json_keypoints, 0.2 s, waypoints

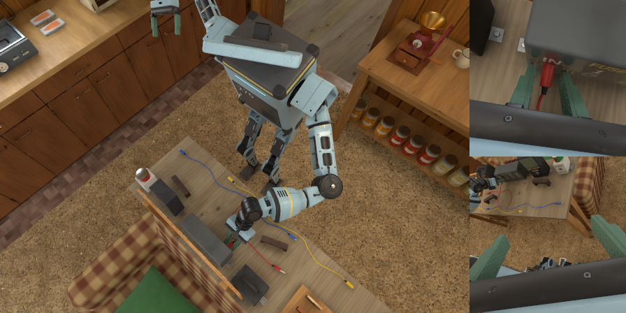R 230 -369 447, 58 48 -66, 35 -88 -33, 110. L 634 333 53, 61 0 -79, -1 -100 0, 32. Base. Camera 765 553 1308, -31 -34 -89, -67 74 -5
{"right": {"points": [159.9, -426.6, 525.8, 207.0, -312.0, 468.5, 252.2, -426.0, 425.2]}, "left": {"points": [561.0, 333.7, 147.9, 634.0, 307.0, 52.8, 634.6, 359.2, 53.0]}, "base": [0.0, 0.0, 0.000]}

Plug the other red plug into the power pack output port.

{"right": {"points": [159.8, -426.7, 525.8, 206.9, -312.1, 468.6, 252.0, -426.1, 425.2]}, "left": {"points": [555.1, 334.1, 158.9, 628.2, 307.4, 63.8, 628.8, 359.6, 64.0]}, "base": [0.0, 0.1, 0.000]}
